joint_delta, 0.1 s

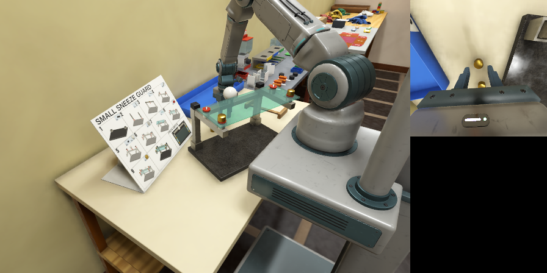R joints 21 56 -7 98 15 26 59, 531 -234 56, 1 0 -100, -99 13 -1, 41. Torso joints 607. Base. Camera -33 638 630, 51 -65 -56, -80 -61 -2

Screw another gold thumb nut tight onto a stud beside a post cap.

R504528505489504482496500 B500500500
